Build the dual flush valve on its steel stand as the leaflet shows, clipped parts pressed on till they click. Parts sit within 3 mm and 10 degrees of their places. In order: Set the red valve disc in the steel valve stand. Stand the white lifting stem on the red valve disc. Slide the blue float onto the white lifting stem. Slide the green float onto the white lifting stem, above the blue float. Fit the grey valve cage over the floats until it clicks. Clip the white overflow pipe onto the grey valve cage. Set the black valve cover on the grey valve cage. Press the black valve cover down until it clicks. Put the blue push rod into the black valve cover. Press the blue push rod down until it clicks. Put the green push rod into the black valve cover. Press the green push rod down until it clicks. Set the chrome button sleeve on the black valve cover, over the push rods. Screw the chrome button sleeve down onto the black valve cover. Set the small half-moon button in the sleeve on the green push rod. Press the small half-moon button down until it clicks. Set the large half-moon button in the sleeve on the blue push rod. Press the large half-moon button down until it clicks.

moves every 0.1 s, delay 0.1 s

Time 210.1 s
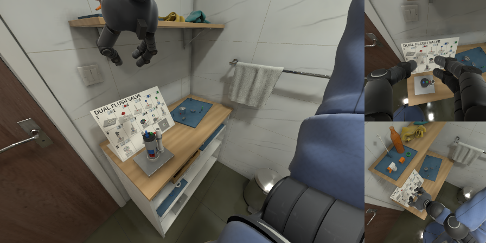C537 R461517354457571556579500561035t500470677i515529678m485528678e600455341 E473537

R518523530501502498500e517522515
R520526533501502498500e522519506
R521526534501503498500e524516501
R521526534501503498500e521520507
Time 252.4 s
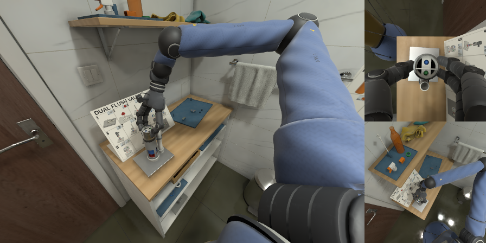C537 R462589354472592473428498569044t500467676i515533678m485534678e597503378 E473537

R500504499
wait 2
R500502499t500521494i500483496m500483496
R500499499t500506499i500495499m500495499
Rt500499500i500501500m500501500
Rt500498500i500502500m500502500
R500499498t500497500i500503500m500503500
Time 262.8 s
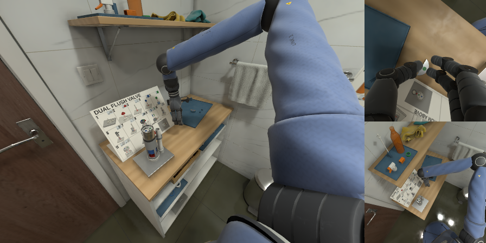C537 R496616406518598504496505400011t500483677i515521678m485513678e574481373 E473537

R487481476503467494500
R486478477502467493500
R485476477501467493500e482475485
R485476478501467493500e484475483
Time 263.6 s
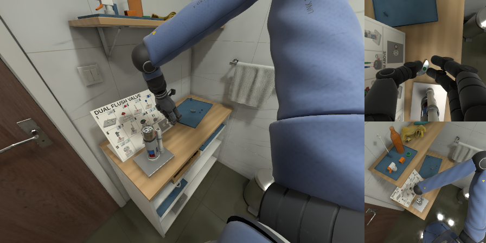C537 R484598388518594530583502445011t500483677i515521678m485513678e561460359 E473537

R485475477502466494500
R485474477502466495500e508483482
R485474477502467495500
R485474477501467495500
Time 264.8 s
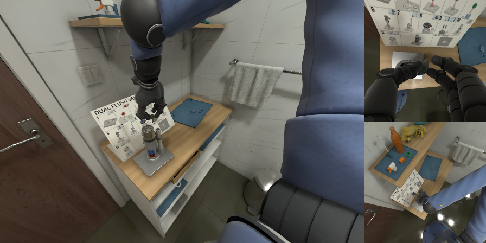C537 R466574362482591537558479579011t500483677i515521678m485513678e581455349 E473537

R494501486498474498500e523517510
R495506490498482499500
R497509494499491499500
R499507497499497500500
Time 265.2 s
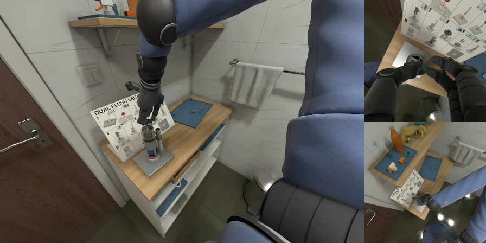C537 R463577357474593527528480594011t500483677i515521678m485513678e585460353 E473537

R499502498499499500500
hold
hold
R500499499499500501500
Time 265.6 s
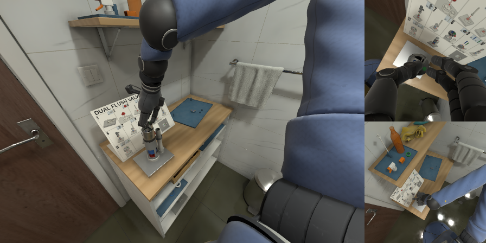C537 R463578356474593526526481595011t500483677i515521678m485513678e586461353 E473537

R499499499498499504500
R499500499497499504500
R500502499498499502500
R499503499
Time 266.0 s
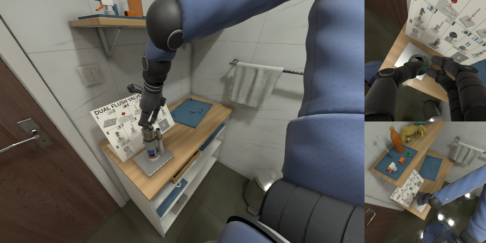C537 R463579356470593523526485595011t500483677i515521678m485513678e590465355 E473537

R499503498
R499502498
R501501499
R501500500
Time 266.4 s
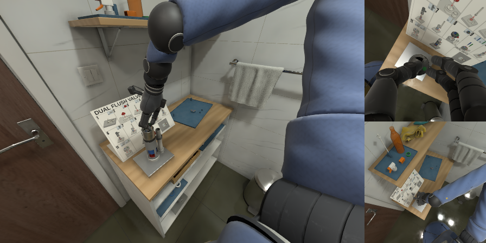C537 R463580356470593523525485596011t500483677i515521678m485513678e590465356 E473537

R501500501
R501500500t500503499m500496500
R501501499t500506499m500494500
Rt500509498m500492499
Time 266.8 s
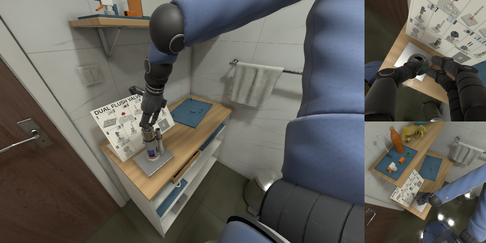C537 R463581357469592523526485596012t500483677i515521678m485514679e591466357 E473537

R500501499t500511497m500488497
R500501499t500513496m500485494
R500502499t500514494m500484493
R500502499500500500500
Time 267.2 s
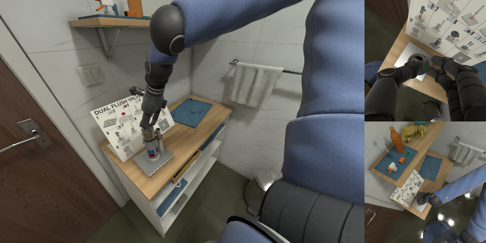C537 R463581357469592523526485596011t500485678i515521678m485514681e591466357 E473537

R500499499
hold
hold
hold
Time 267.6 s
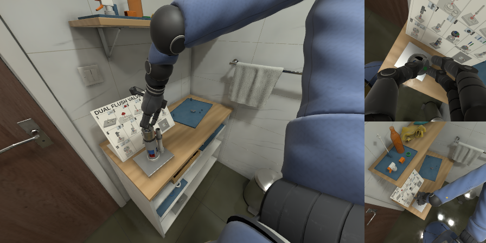C537 R463581357469592522526486596010t500485677i515521678m485515680e591467357 E473537

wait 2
Rt500501500m500496498
Rt500501500m500498499
Rt500499500i500501500m500501500
Rt500499499i500502500m500502500
Rt500498499i500504500m500503500
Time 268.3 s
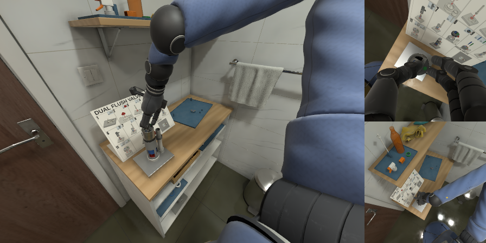C537 R463581357469592522526486596013t500483678i515522678m485516680e591467357 E473537

Rt500497499i500505500m500504500
R500499499t500495499m500507499
Rt500495499i500499500m500504498
Ri500496500m500502498
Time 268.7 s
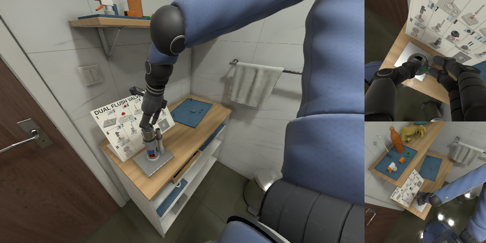C537 R464581357469592522526485596022t500479677i515526678m485521680e591467357 E473537

Rt500499500i500494500m500499499
Rt500501500
hold
hold
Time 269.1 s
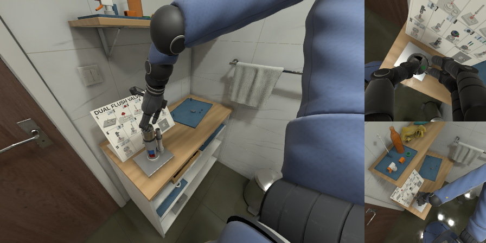C537 R464581357469592522526485596021t500477676i515521678m485521678e591467357 E473537

hold
R499491499
R499484497
R495486492
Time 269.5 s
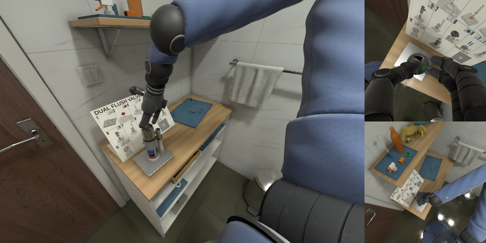C537 R463579357469592523526485596020t500478676i515520678m485521678e592466355 E473537

R490492486
R488497485
R490501487
R495504492e494499501
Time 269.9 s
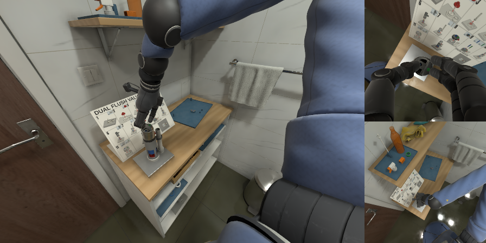C537 R460576352469592523526485595020t500478676i515520678m485521678e586462355 E473537

R499506497
R500506499
R500505499
R500505498
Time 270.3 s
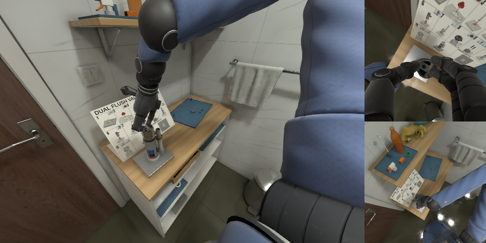C537 R459578352469592523526485595020t500478676i515520678m485520677e585462355 E473537

hold
hold
hold
R500500499
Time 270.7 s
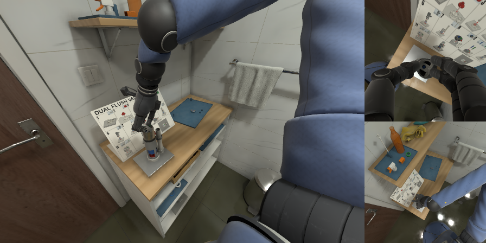C537 R459579352469592523525484595020t500478676i515520678m485521677e584462355 E473537

R500495498
R500490498m500500501
R500487498
R500491498
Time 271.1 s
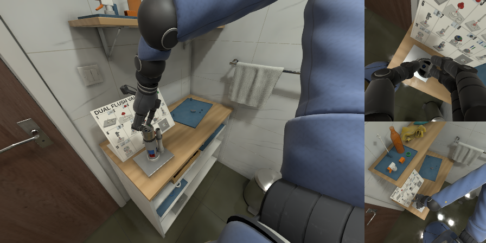C537 R459576351469592523526485596020t500478676i515520678m485521678e586462354 E473537

hold
R499499499
hold
R499499501t500496500i500505500m500504499
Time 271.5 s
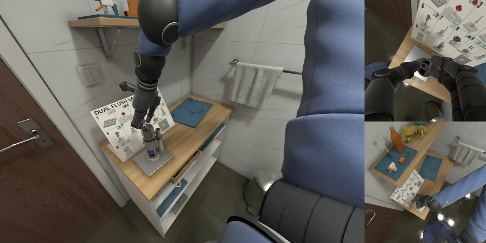C537 R459575351469592522526485596020t500478676i515520678m485521679e587462354 E473537

R496498510501504501500t500487500i500513500m500513499e499501501
R491497521502508502500t500485500i500516500m500516499e495501503
R486497533502511503500i500512500m500512500e491503506
R486499541502513503500e489504508
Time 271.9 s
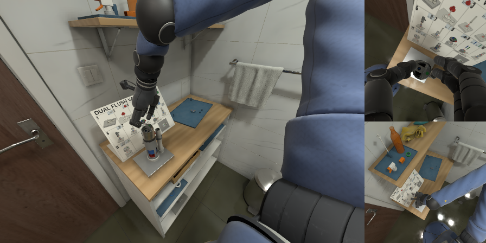C537 R457574358469592526533485593045t500465676i515533678m485533678e584462355 E473537

R494504544503516504500
R504511544504517504500
R517518540504516503500
R525524536503515503500m500501500e512518511
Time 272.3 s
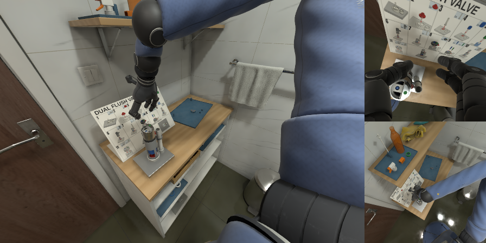C537 R456578378472589536554484582051t500462676i515536678m485536678e583466360 E473537

R529527534503515503500e515522513
R529527534503515502500e518535521
R529527533503515502500e517538522
R529528534503516502500e514529516
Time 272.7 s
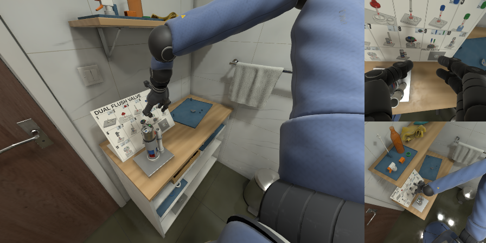C537 R469589394477587544571484568052t500462676i515536678m485536678e589478367 E473537

R529526534503515502500e511523511
R528526533503515501500e510522511
R529525534503515501500
R529523537503516502500e514535515
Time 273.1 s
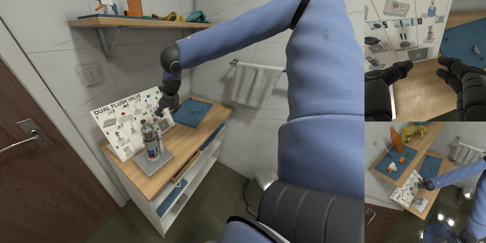C537 R481601409485585550585485550052t500462676i515536678m485536678e593487371 E473537

R529520538503516501500e513536515
R530517540503516500500e508524510
R528512541503516500500e503514506
R527508542503516500500e500511505
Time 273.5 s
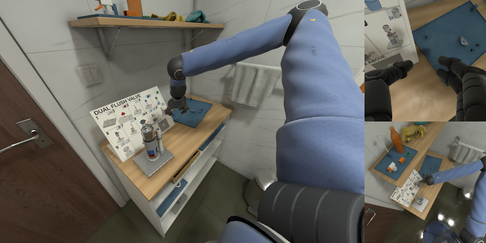C537 R494610426496584555595485529052t500462676i515536678m485536678e597498375 E473537

R528508543503517500500e498511506
R528508544504517500500e495511507
R528508544504516499500e491510508
R527508543503516499500e488510509
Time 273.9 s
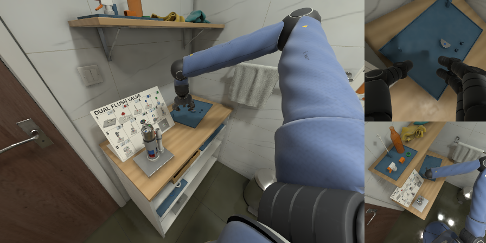C537 R507614446510582557599485505052t500462676i515536678m485536678e595501377 E473537

R526507541503516499500
R524507538503515499500
R520505531503512499500
R515503523502509499500
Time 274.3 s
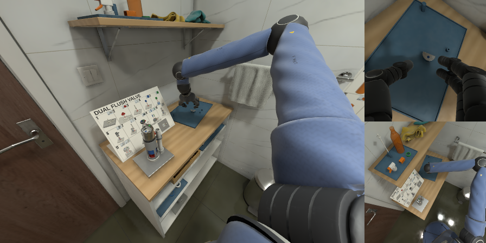C537 R518618463523580556597484482052t500462676i515536678m485536678e590505381 E473537

R508500511502505499500
hold
hold
R499498499
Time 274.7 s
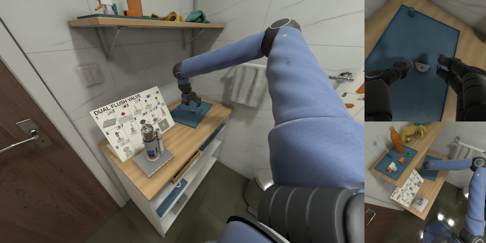C537 R522619467528579555596484476052t500462676i515536678m485536678e588506381 E473537

hold
hold
R501506501
R502514503
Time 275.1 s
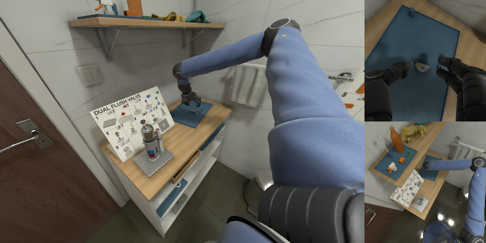C537 R522619468528578556596484476052t500462676i515536678m485536678e588507382 E473537

R502517505e496511505
R502516505500500500500e496511505
R501513503e498510504
R502511502
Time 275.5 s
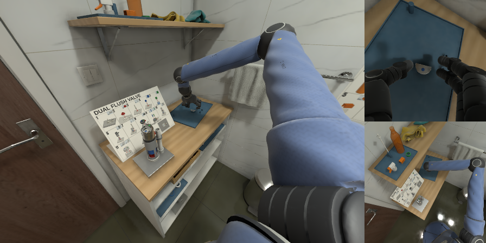C537 R523627470528579555596483476052t500462676i515536678m485536678e587510383 E473537

R502509502
R501509502
R500508502
R501506501500500500500e503514504
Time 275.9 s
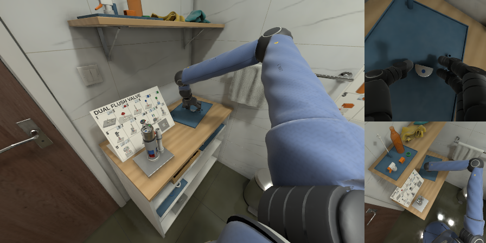C537 R523632472528579555596483476052t500462676i515536678m485536678e586512385 E473537

R501502500e504513503
hold
hold
hold
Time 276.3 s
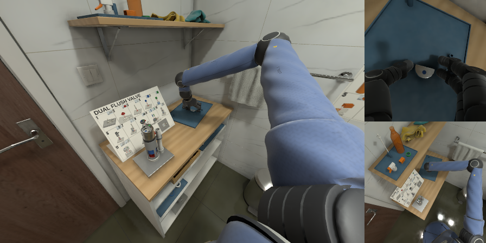C537 R524633472528579555596484476051t500462676i515536678m485536678e587515385 E473537

R499498498
R499497497t500499501
hold
hold
hold
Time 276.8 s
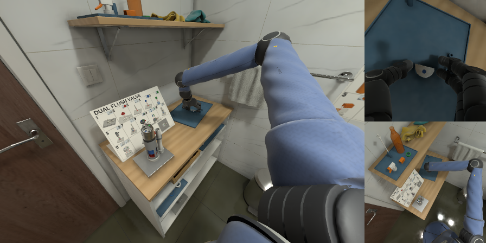C537 R524633472528579555596483476052t500461677i515536678m485536678e587515385 E473537

hold
Rt500509499m500490500
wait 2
Rt500504500m500495500
Rt500506500m500492500
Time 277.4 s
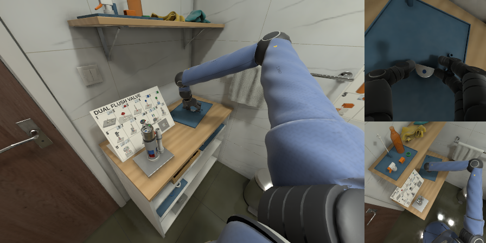C537 R524633472528579555596483476043t500468677i515536678m485530678e587515385 E473537

Rt500508500m500489499
Rt500509499m500486498
Rt500510498m500483496
Rt500511496m500481494
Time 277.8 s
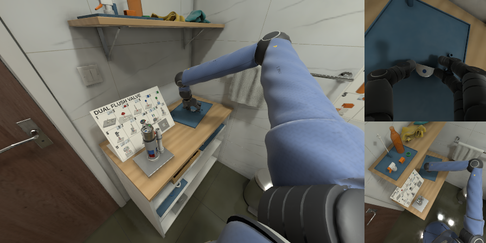C537 R524633472528579555596483476041t500469678i515536678m485529680e587515385 E473537

Rt500512495
hold
hold
R499486498
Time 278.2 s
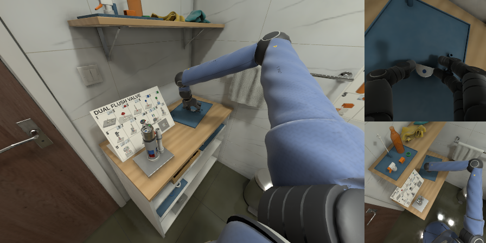C537 R524633472528579555596483476041t500469677i515536678m485529679e587515385 E473537

R498473496
R495464485501498502500
R492462472503497504500
R490460465504496506500e526484485
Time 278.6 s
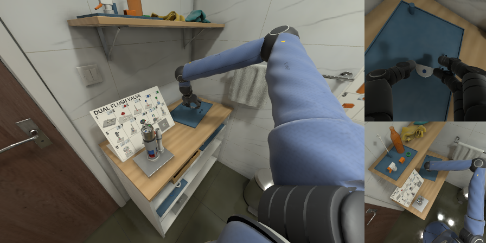C537 R522620466524578557597487478041t500469676i515536678m485529679e594509381 E473537

R488461462503495506500
R486461460503495506500
R486462460503495507500
R487462460503495507500
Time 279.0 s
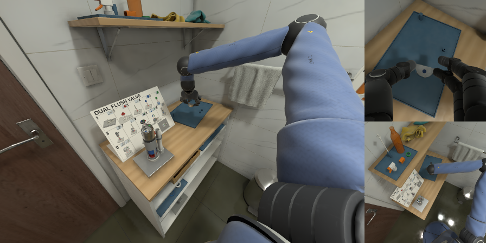C537 R516604450512577563599498485041t500469676i515536678m485529679e605503374 E473537

R487462460502495507500e524490483
R484465458501497507500e515487485
R480468457501499506500e504485490
R477473456500501505500e489471490
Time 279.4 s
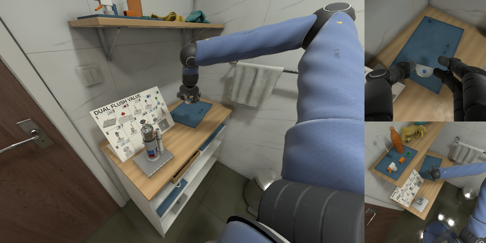C537 R509589433501575566599508490041t500469676i515536678m485529679e611496367 E473537

R475476455499503504500e477456487
R474476453498504503500e469446481
R474477453498504503500e469453482
R474478454497504502500e467463487
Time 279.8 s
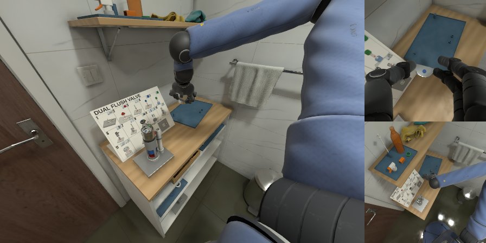C537 R499579414499575566598514485041t500469676i515536678m485529679e598475360 E473537

R474482454497505501500e462468490
R472487454497507498500e448467491
R470492454496508496500e436468491
R469495455496509494500e430471490
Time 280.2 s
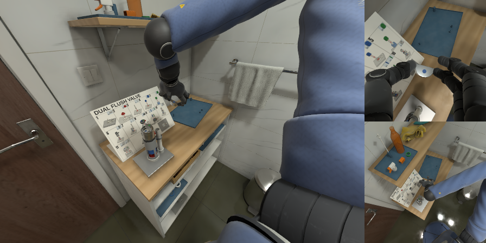C537 R487574394506578563596512475041t500469676i515536678m485529679e576460355 E473537

R470497456496509492500e427476489
R471498458496509492500e428479484
R472498459496509492500e430478478
R473497459497509491500e430480472
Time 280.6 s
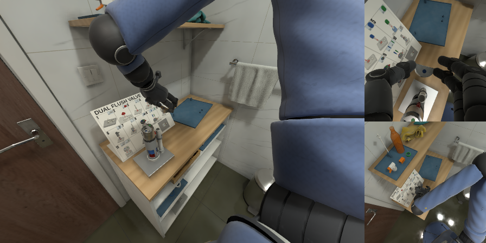C537 R476573377522579557593501463041t500469676i515536678m485529679e546448347 E473537

R472497460497509491500e429483468
R472497460498509491500e431486465
R474497462498509490500e434490463
R476499464498509491500e440494463
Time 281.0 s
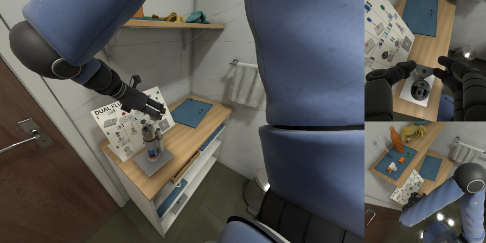C537 R465572360540576551586487451041t500469676i515536678m485529679e516442332 E473537

R482504474498507494500e454496468
R490508485499504497500e470496474
R497507494e485498485
R499502498499500500500
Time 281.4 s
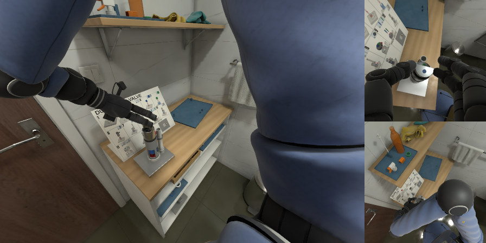C537 R461575353548574548582482446041t500469676i515536678m485529679e503439321 E473537

R499499499499500500500
hold
R499499498
R500501498e497500497
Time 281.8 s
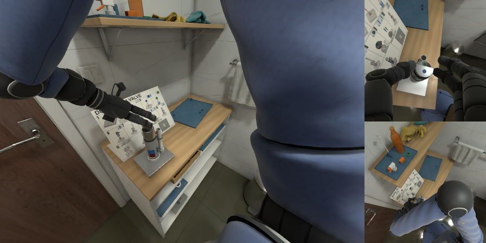C537 R461575353548574547582481446041t500469676i515536678m485529679e502439320 E473537

R500503499e495498492
R500503499e493498490
R499503498e494497490
R499505498e493498490
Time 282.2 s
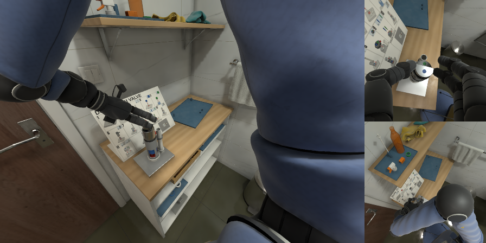C537 R461577353548574547582481446041t500469676i515536678m485529679e500438316 E473537

R500505499e493499490
R500504499e494498491
R500504498e494498491
R499503498e495500495
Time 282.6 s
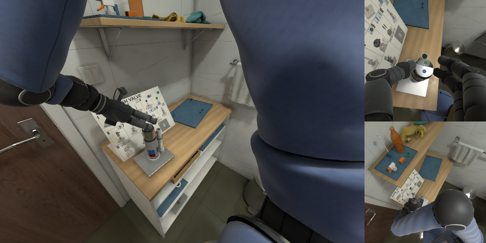C537 R461580354548574547582481446041t500469676i515536678m485529679e497437311 E473537

R499502498
R499501498
R499501498
R499501498
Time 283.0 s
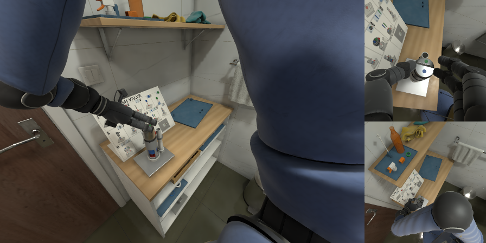C537 R460581353548574547582481446041t500469676i515536678m485529679e496437311 E473537

R500501498
hold
hold
R499499499t500501500m500498499
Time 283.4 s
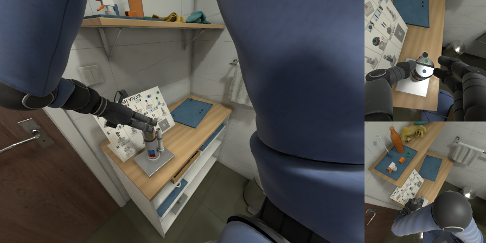C537 R461581353548574547582481446041t500469676i515536678m485529679e496437311 E473537

Rm500499500
Rt500499500i500501500m500501500
Rt500498500i500502500m500501500
Rt500497500i500504500m500502500
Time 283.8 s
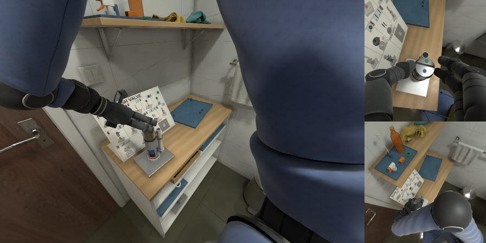C537 R460581353548574547582481446044t500467677i515537678m485531680e496437311 E473537

Rt500496500i500505500m500503500
Rt500496500i500503500m500507499
Ri500499500m500506499
Rt500498500i500496500m500504499
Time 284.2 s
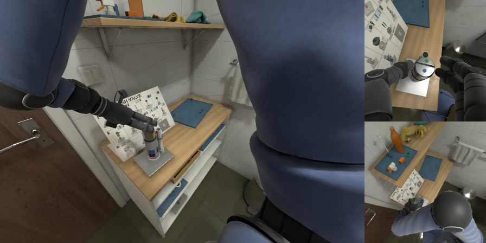C537 R460581353548574547582481446053t500463677i515541678m485536679e496437311 E473537

Rm500501499
hold
Ri500499500
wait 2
R499490499
